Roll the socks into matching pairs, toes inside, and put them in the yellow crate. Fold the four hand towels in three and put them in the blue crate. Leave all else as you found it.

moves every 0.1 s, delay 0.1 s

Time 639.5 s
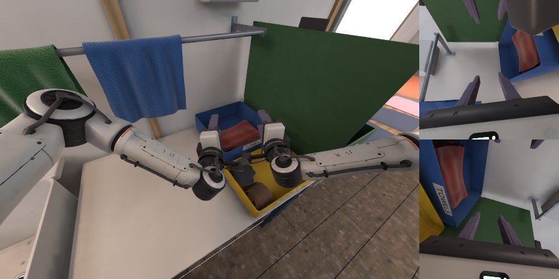C545 R550585364506516599483403517054e611538286 L506585356509514599517597484054e435540302 E500545

R498494488513499504500e503524496 L495494496513497505500e516504500
R499494488513499505500e502523496 L496494495513497504500e514509499
R500494487514498505500e501522495 L496495495513497504500e507517499
R499494487514498504500e502522494 L496495496512497505500e503520498
R499495487513498504500e502524492 L496495495512497505500e502520498
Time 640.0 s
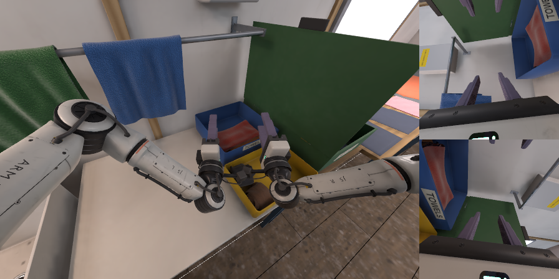C545 R550582356503489599493401489054e612550284 L504582353504488599507599512054e441545302 E500545

R499496487513497504500e502523491 L496495495513497505500e503520497
R500497489510498503500e502517492 L497497496510498504500e502516497
L498499498505499502500
hold
hold
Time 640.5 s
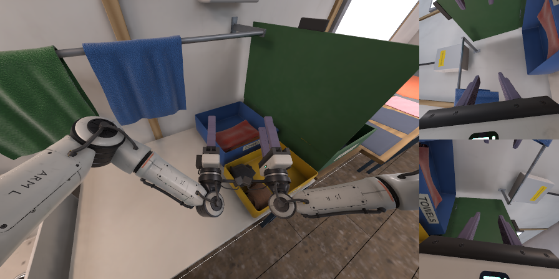C545 R549580351501473596499404473054e613560280 L502580351502472596500596528054e442554301 E500545

R500500500
hold
hold
L501499500
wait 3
B500500504
B500500514
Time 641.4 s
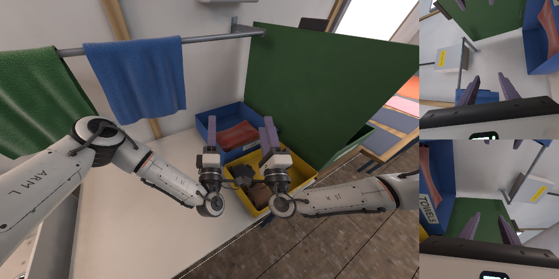C545 R549580351501473596499404473054e613560280 L502580351502472596500596528054e442554301 E500545

B500500529
L498500501 B500500543
R498500501 B500500554
L499500500 B500500562
R499500500501499500500 L499500499 B500500568
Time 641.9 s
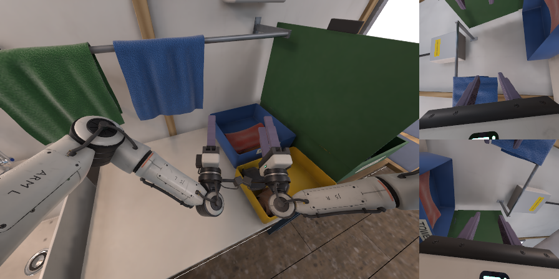C545 R549580351501473596499404473054e613560280 L502580351502472596500596528054e442554301 E500545

B500500570
B500500568
B500500562
B500500554
L501500500 B500500543
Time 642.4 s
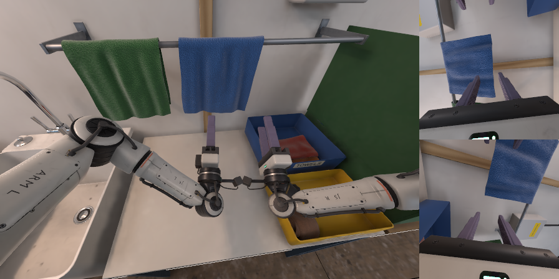C545 R549580351500472596499404472054e613560280 L502580351502472596500596528054e442554301 E500545

B500500530
R501500499 B500500515
R502500499 L502500500
R502500500499501500500
R501500500
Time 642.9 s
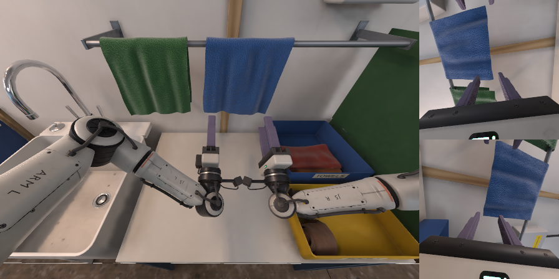C545 R549580351500472596499404472054e613560280 L502580351502472596500596528054e442554301 E500545

R500500500500500500500
R500500500
hold
hold
R499499506503500500500 L499499505503500500500
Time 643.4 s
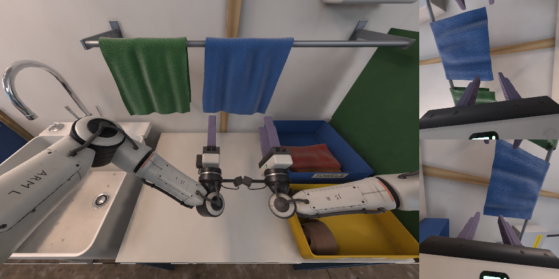C545 R549580351501473596499404473054e613560280 L502580351502472596500596528054e442554301 E500545

R499499513507500500500 L498497509507499500500e499509498
R499500516508499500500 L498497511508499499500e499513497
R499499515508499500500 L498498511508500499500e499512497
R498498514508499500500 L498497510508500500500e500511497
R498499514508500500500 L498498510507499500500e499510497
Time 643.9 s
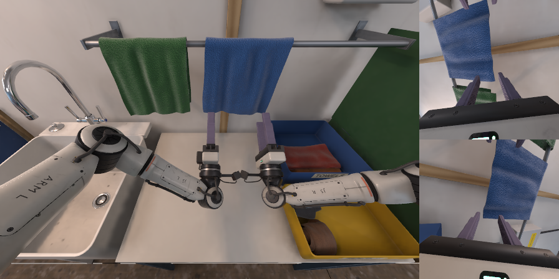C545 R549579358500460592500408460054e609562283 L501579356501460592500592540054e442559300 E500545

R499500515507500500500 L498497510507499500500e500510497
R499499514507499500500 L498497510507500500500e501510497
R500497513506499500500 L499496510506500500500e501507498
R500495512505500500500 L500495511505500500500e501505498
R500494512504500500500 L500494512505500500500e500505498
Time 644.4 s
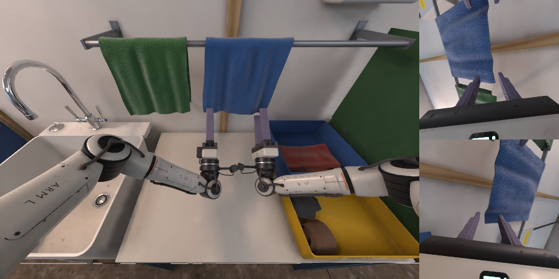C545 R548579365499449586500414449054e603566286 L500577361499449586500586551054e442564298 E500545

R500494511503500500500 L500494511504500500500e500505498
R500493507502500500500 L500494506e497502499
R500491502 L500492502e494499500
R500491499 L500491500e493499501
R500492500 L500491500e494499501
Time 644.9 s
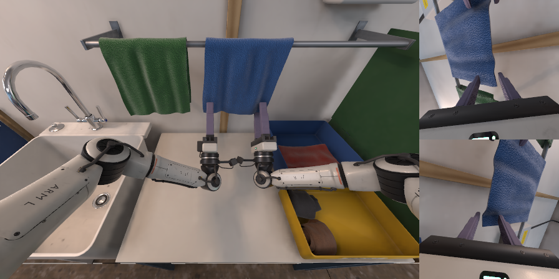C545 R548574369499444583500417444054e601565288 L500573366499444583500583556054e442566298 E500545

R500495500 L500494500
hold
hold
R500500500
hold
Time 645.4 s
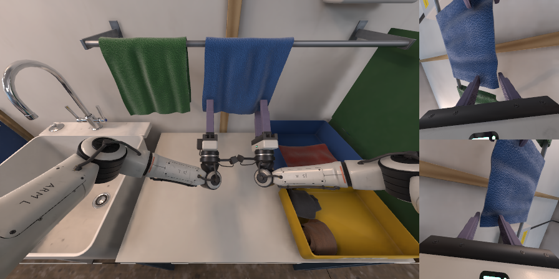C545 R548572369499444583500417444054e602564288 L500570366499444583500583556054e440565298 E500545

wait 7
R500500500500500500493 L500500500500500500493
L500501499e497505498
R500501499 Le495508497
R500501499500500500493
R500501499 L500501499501501500493e497506497
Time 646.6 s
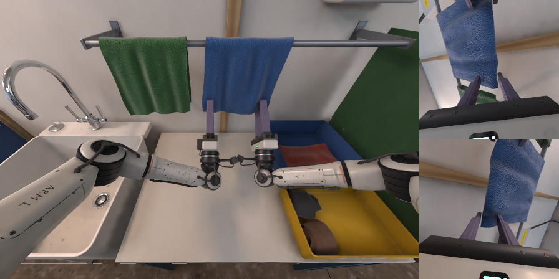C545 R548572369499444583500417444039e602564288 L500571366499444583500583556047e439567297 E500545

R500500499500500500493 L500501499501500500493e496507496
R500501499 L499500499500500500493e496507497
R500501499500500500493 L500500499500500500493e496505498
L500501499500500500493e498502499
R500500499500500500493 L501501499500500500493e499501499
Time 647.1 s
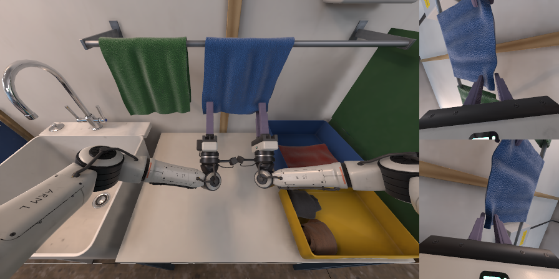C545 R548573368499444583500417444025e602564287 L500571365499444583500583556030e437570296 E500545

L500501499500500500493
R500501499500500500493 L500501499500500500493
R500501499 L500501499500500500493
R500501499500500500495 L500500499500500500493
R500501499 L500500499500500500494
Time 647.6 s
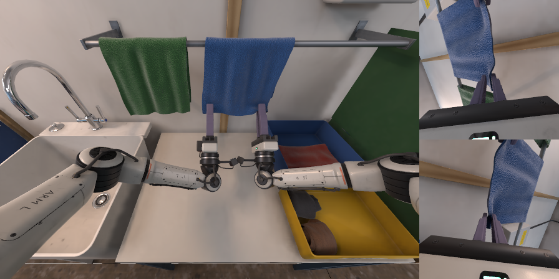C545 R548573368499444583500417444013e602564287 L500571365500444583500583556016e437571295 E500545

R500501499500500500497 L500500499500500500496
L500501499500500500497
R500501499 L500501499500500500497
L500501499
R500501499
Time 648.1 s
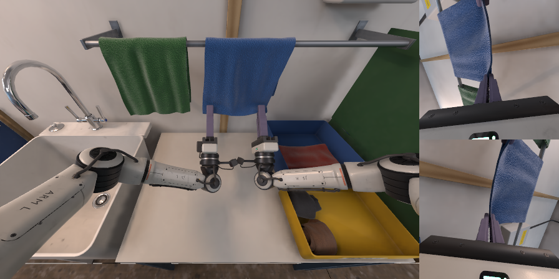C545 R548574367499444583500417444005e602564287 L500572364500444583500583556003e437571295 E500545

L500501499
R500501499 L500501499500500500497
hold
R500500499 L500500499e498504498
R500500499 L500500499500500500504e496507496
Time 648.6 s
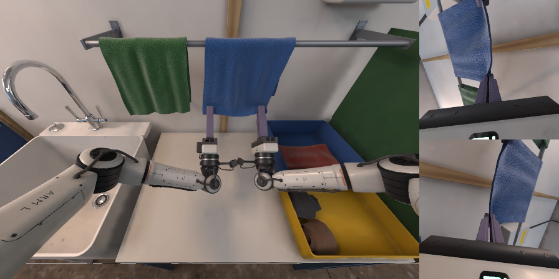C545 R548574367499444583500417444005e602565287 L500572363500444583500583556003e437571295 E500545

R500501499 L500501499e497506497
R500501499 Le498504498
R500501499
hold
L500500499
hold
